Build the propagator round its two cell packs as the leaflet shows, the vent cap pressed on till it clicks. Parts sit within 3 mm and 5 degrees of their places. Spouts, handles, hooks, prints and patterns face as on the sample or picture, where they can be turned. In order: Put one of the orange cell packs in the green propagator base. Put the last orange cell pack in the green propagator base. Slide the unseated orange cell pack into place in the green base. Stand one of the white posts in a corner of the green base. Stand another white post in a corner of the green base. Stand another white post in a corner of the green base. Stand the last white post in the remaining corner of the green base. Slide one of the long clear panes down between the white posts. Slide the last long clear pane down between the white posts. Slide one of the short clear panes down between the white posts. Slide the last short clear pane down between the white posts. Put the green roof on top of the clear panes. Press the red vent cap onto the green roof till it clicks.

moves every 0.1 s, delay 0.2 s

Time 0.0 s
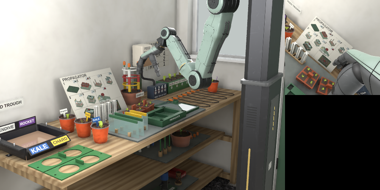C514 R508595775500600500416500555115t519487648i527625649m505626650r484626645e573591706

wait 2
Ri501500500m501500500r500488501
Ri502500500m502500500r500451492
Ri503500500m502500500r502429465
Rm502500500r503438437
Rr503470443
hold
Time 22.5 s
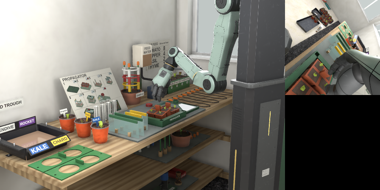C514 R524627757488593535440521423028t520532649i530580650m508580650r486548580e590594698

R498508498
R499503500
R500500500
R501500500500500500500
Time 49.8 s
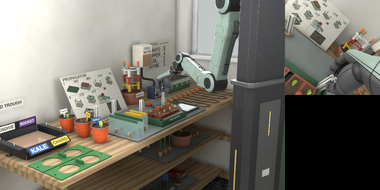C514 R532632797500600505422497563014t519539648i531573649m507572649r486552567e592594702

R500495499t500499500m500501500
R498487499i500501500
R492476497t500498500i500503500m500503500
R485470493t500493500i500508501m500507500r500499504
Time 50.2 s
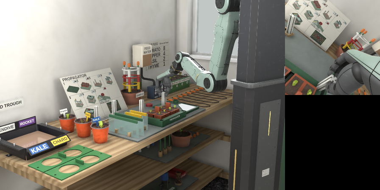C514 R532631797501600505422498563018t519537649i531574649m507574650r486552567e592594702

R474472488499500500500t501493500m500508500r500497507
R464478484m501506500r500497509
R457486481r500498508
R454493480499499500500i500501500
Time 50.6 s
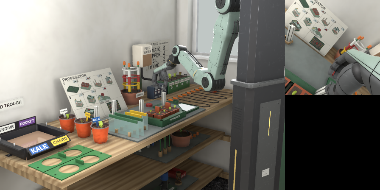C514 R525620794501600505422498563030t519531649i531580650m507580650r487550570e589593704

R454499479r500500503
R454502479499500501500r500500502
R454505479499500501500
R454506479499499501500
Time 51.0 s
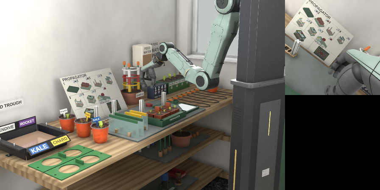C514 R506616785501600504422499562034t520529649i531582650m508583650r487548578e581591705

R455507479499499501500
R455508480499500501500
R455509479499500501500
R455509479
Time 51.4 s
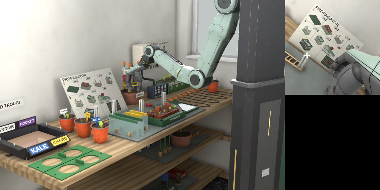C514 R485618775501600502422499562034t520529649i531582650m508583650r487548580e573589705

R458510481
R462510483499500501500
R473509488
R485507494
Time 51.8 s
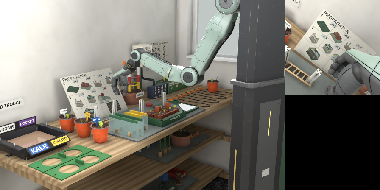C514 R466623766501600501422500562034t520529649i531582650m508583650r487548580e562585705

R495505497
hold
R501500500
hold
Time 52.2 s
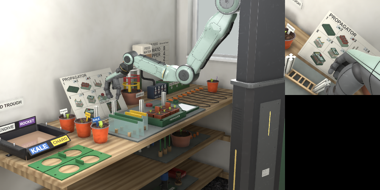C514 R458626762500600500422500562034t520529649i531582650m508583650r487548580e558583705

hold
hold
R500505500500499500500
R500510500t500502500i500498500m500499500
R500514500t500506500i500495500m500495500
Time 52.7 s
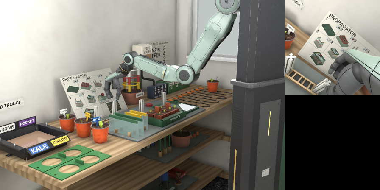C514 R458626762500600500422500562034t520529649i531582650m508583650r487548580e558583705

R500515500
R501513500t500505500i500495500m500495500
R500510500t500504500i500495500m500495500
Rt500504500i500495500m500495500
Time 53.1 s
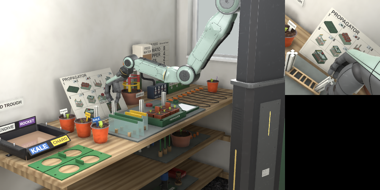C514 R458631762500600500421500561026t520534649i531578650m508579650r487548580e558584705

R500501500t500504500i500495500m500495500
Rt499500500i500494500m500495500
Rt500504499i499498499m500499499
Rt501512496i499496498m499496498r500500497
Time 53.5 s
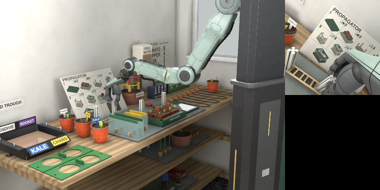C514 R458634762500600500421500561018t520537649i531574650m508574650r487548580e559584705

Rt502521494i498494497m499494497r500500496
Rt502520494i499492497m499492497
Ri498490497r500500496
R500499500m500491496
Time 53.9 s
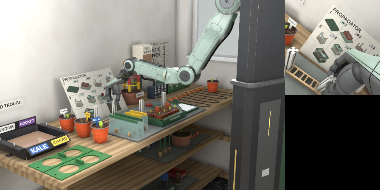C514 R458634762500600500421500561015t520539648i531573650m508573650r487548577e559584704

R500493500r500500497
R500485500r500501497
R501474501
R505465501r500501497
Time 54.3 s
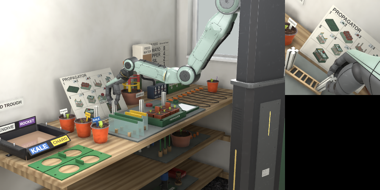C514 R458633762500600500421500561014t520539648i530573650m508573649r487548573e559584704

R514461502
R525462503r500501497
R536468504
R544475505
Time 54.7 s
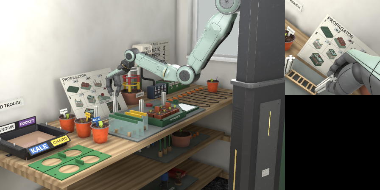C514 R460619763499600500421499561014t520539648i530573650m508573649r486550570e559584705

R549482507r500502499
R552487507
R553491506500499499500
R553493506
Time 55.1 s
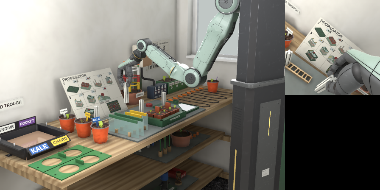C514 R478607765499600501421499561014t520539648i530573650m508573649r486551568e568588704

R553496506
R553498507
R554499507
R554500506
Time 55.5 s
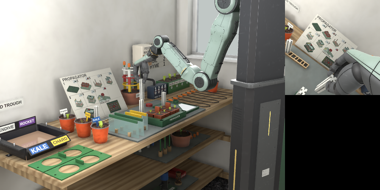C514 R501604768499600501421498561014t520539648i530573650m508573649r486552567e581592701

R553502506
R553504507
R553507507
R552511506t500518495
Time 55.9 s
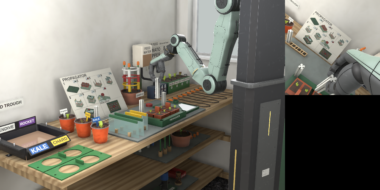C514 R524604771499600501421499561014t520539648i530573650m508573649r486552567e591595696

R551517506
R547522506
R537529504
R526533503
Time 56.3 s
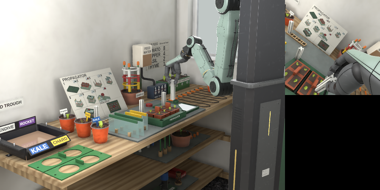C514 R547608774499600501420499561014t519539649i530573650m508573649r486552567e599596690

R514528502500499499500
R505519500
R501509500
hold
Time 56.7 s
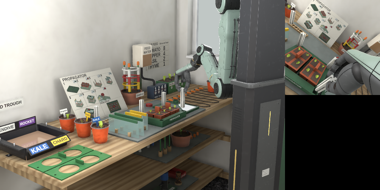C514 R559621775499600500420499560014t519539649i530573650m508573649r486552567e601597683

R500500500
hold
hold
R500501500499501500500
R500502500498501500500
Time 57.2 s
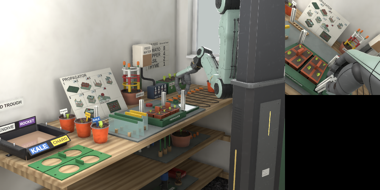C514 R559623775500600500420500560014t519539649i530573650m508573649r486552567e602597682

R500503500
R500504500
R500505500
R500506500
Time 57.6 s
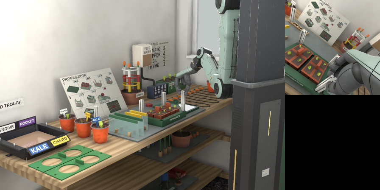C514 R559625775500600499420501561014t519539649i530573650m508573649r486552567e602597682

R500506500
R500506500
R500505499
R500504499
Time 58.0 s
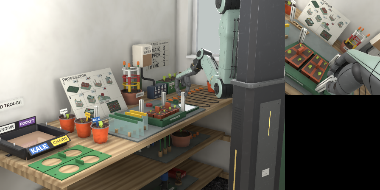C514 R559626775500600499420500561014t519539649i530572650m508573649r486552567e602597682

R500503500
Rt502518494m499492497
hold
R500507500
R500510500500501500500
R501512499
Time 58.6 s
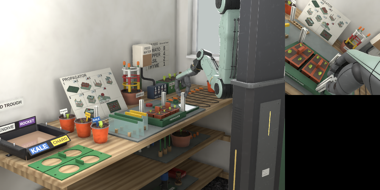C514 R559627775500600499420500561014t519539649i530572650m508573649r486552567e602597681

R501513499500500500500
R500513500
R500511500
hold
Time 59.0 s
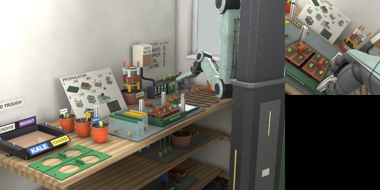C514 R559630775499600499421500561014t519539649i530573650m507573649r486552567e602597680

hold
R500504500t501509498i500495499m500496499
R500501499t500499500i500499500m500499500
R500501499i500501500m500501500
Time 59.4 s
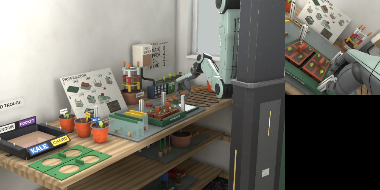C514 R559632775499600500421500561014t519539648i530572650m507572649r486552567e602597680

R500500500
R499494499500499500500t500500499i500501500m500501500
R497486499500498500500i500501500m500501500
R488476496501495500500t500496500i500505500m500505500r500500501
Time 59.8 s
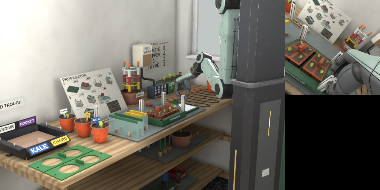C514 R559631775499600499421500561018t519537649i531574650m507574650r486552567e602597680

R476470493501492499500t500492500i500508500m500508500r500498505
R464473489501488499500r500499506
R456480485501484499500t500496500r500499506
R453486484502482499500i500502500m501502500r500499506
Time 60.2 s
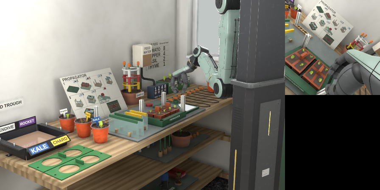C514 R552620773500600501415500553029t519532648i531580650m507580650r487551570e601597683

R452490484502482500500r500498505
R452494484502481500500r500498505
R452496484502481500500
R452498484502482500500
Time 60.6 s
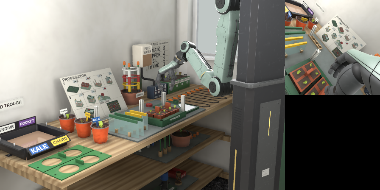C514 R531615766502600504404500529034t519529648i531583650m508583650r487549577e597596690

R452500484502482501500
R452502484502481501500
R452502484502481501500
R452503484502481502500
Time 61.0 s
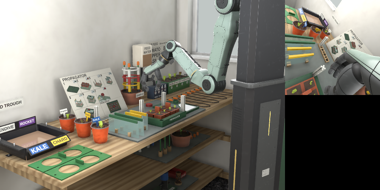C514 R510614759501600508400501501034t519529648i531583650m508583650r487548579e589595697

R453504484502482502500
R453504484502482502500
R452504484502481502500
R453504485502481502500
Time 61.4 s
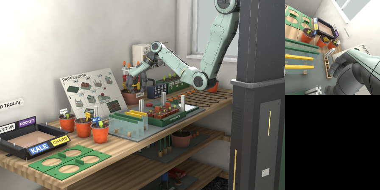C514 R490615752498599512404501473034t519529648i531583650m508583650r487548580e578591703

R453505485502482502500
R453506485502482502500
R453506485502482503500
R453506485502482503500
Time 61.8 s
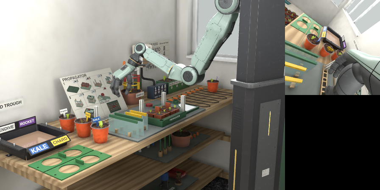C514 R469617745493599513415501448034t519529648i531583650m508583650r487548580e564585708

R453507485502483502500
R456509486501487502500
R460511487501490503500
R470511490501493502500
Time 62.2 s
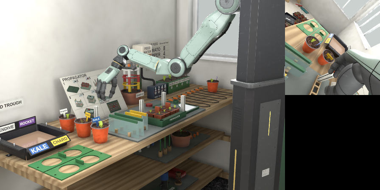C514 R448620738487598514431501427034t519529648i531583650m508583650r487548580e548575712

R481510494500496501500
R491508498500498501500
hold
R500501500500500501500
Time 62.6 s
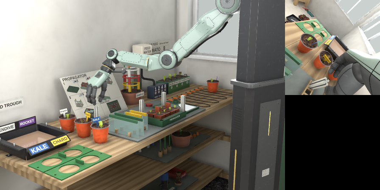C514 R436625734485598513438501421034t519529648i531583650m508583650r487548580e536565714

hold
hold
R500503500
R500508500i500499500
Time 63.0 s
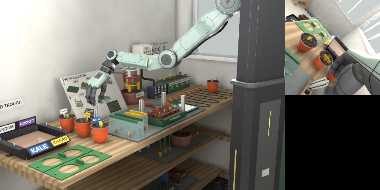C514 R436625734484598513439500421034t519529648i531583650m508583650r487548580e536564714

R500513500t500503500i500495500m500496500
R500517500t500504500i500494500m500495500
R500516500t500504500i500494500
R500512500t500504500i500494500m500495500
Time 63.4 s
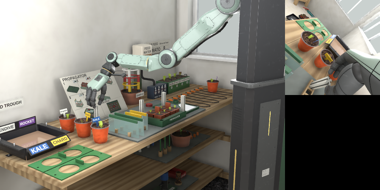C514 R436630734484598513438500421031t519531648i531580650m508581650r487548580e536564714

R500506500t500503500i500494500m500495500
R501502500t500503500i500494499m500495500
Rt500504500i500494499m500495500
Rt500499500i500499500m500495500
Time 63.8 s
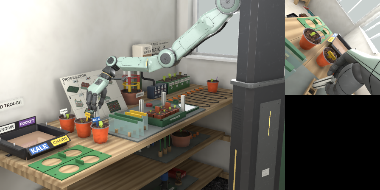C514 R436634734484598513439500421020t519535648i531573650m508575650r487548580e535563714

Rm500498500
Rt501508498i499497499m499498499r500500499
Rt502517496i499493498m499496498r500500496
Rt502521494i498491496m499493496
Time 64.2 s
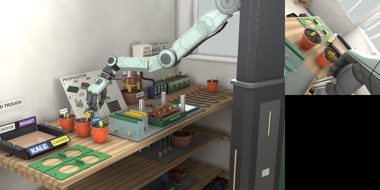C514 R436634734484598513439500421018t519534649i531571650m508571650r487548580e535564714

Rm500492496r500500496
R500496500i498489496m500491496r500500497
R500489500r500500497
R500478500r500501497
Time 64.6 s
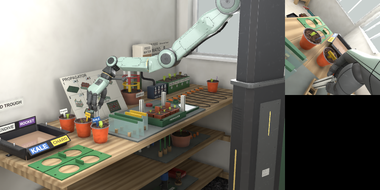C514 R436634734484598513439500421014t519538648i530571650m508572649r487549575e535564714

R502468500r500501497
R509463500
R518464500r500501497
R525468499
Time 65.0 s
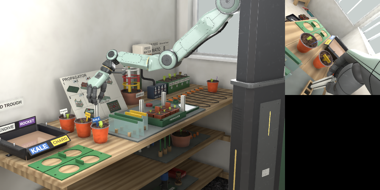C514 R436623734483598513438500421014t519538648i531570650m508571649r487549571e536565714

R533474499
R540479499i498490497r500501498
R546484499
R550488499
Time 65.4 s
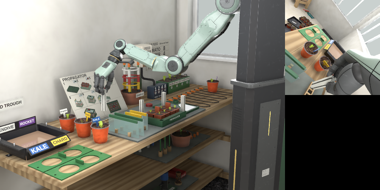C514 R449610733483598513438500421014t519538648i531570650m508571649r487550569e544572712

R553491499500500500500
R553494498501500501500
R554498498502500502500
R554500498502501503500
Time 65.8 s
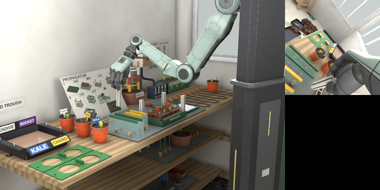C514 R471604733481597514438500421014t519538648i531571650m508571650r486551567e558582709

R554501498502501503500
R554503498502501502500
R553507498
R552511498500501498500
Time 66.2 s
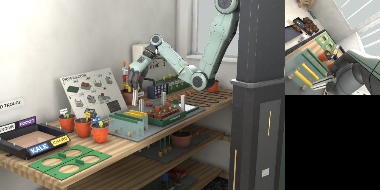C514 R494604732476595518437499422014t519538648i531571650m508571650r486551567e576591701

R549517498499502496500
R544523499498502494500
R535530500497501493500
R524534500497501494500
